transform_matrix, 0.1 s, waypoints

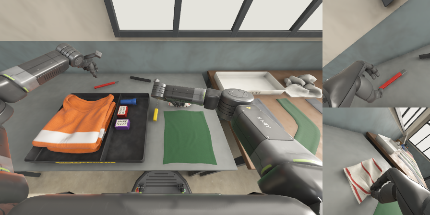R 524 -100 17, 5 -11 -99, 37 -92 12, 0, tips 15 37 125, 24 49 125, 7 50 126, -10 40 65, -22 39 59. L 666 412 151, 14 4 -99, -93 -33 -14, 34, tips 15 -22 124, 24 -71 125, 6 -71 125, -10 -41 66, -22 -39 59. Base. Head 0 50. Camera 94 3 560, 60 0 -80, 0 -100 0
right matrix: 0.928 0.370 0.045 0.524 0.372 -0.922 -0.108 -0.100 0.002 0.117 -0.993 0.017; gripper: 0.000; thumb: 0.015 0.037 0.125; index: 0.024 0.049 0.125; middle: 0.007 0.050 0.126; ring: -0.010 0.040 0.065; little: -0.022 0.039 0.059
left matrix: 0.336 -0.932 0.136 0.666 -0.942 -0.333 0.043 0.412 0.006 -0.142 -0.990 0.151; gripper: 0.034; thumb: 0.015 -0.022 0.124; index: 0.024 -0.071 0.125; middle: 0.006 -0.071 0.125; ring: -0.010 -0.041 0.066; little: -0.022 -0.039 0.059
base: 0.000 0.000 0.000
head: 0.002 0.874

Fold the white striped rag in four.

right matrix: 0.928 0.370 0.038 0.524 0.372 -0.923 -0.102 -0.101 -0.003 0.109 -0.994 0.014; gripper: 0.001; thumb: 0.020 0.075 0.105; index: 0.017 0.031 0.116; middle: 0.004 0.031 0.115; ring: -0.010 0.040 0.060; little: -0.020 0.039 0.056
left matrix: 0.330 -0.936 0.126 0.666 -0.944 -0.328 0.037 0.412 0.007 -0.131 -0.991 0.151; index: 0.024 -0.072 0.125; middle: 0.006 -0.072 0.125; ring: -0.010 -0.040 0.066
base: 0.000 -0.001 0.000
head: 0.014 0.872
